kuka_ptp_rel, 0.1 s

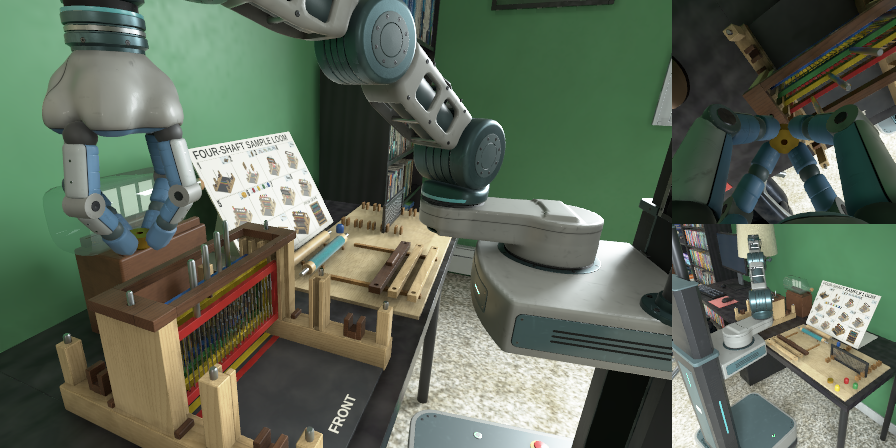R joints 1 -53 48 34 1 98 -132, 537 387 254, 0 0 -100, -100 -4 0, 18, tips 0 -19 155, 19 0 156, 0 19 156, -19 0 157. Torso joints 502. Base. Camera 268 678 388, 22 -92 -33, -97 -25 2

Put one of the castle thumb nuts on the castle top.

PTP_REL {A1 -0.32, A2 0.22, A3 1.36, A4 -0.72, A5 -1.04, A6 -0.63, A7 1.02}
GRIP(4.1)
